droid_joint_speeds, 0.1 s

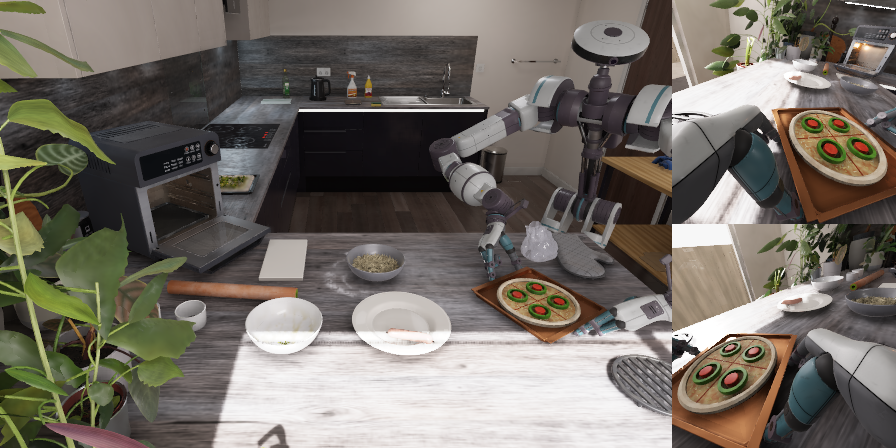R joints 79 30 -82 96 27 -46 106, 775 105 19, 10 64 -76, 99 -17 -1, 72, tips 20 -5 153, 19 122 154, 9 54 90. L joints 72 54 -61 64 118 -50 -11, 820 391 19, -13 -62 -77, -98 19 1, 74, tips 19 6 153, 20 -122 154, 9 -54 92. Torso joints 518. Base. Camera 1920 626 737, -58 -69 -43, -76 64 0

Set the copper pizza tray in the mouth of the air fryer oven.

[-0.20, 0.08, 0.18, 0.04, -0.19, 0.33, 0.18, 0.53, -0.004, -0.017, -0.008, 0.000, 0.000, 0.000, 0.000, -0.006, -0.014, -0.08, -0.02, 0.13, -0.09, 0.33, -0.10, -0.16, 0.52, 0.000, 0.000, 0.000, 0.000, 0.000, 0.000, 0.000, 0.000, 0.000, 0.000, 0.000, 0.000, 0.00]
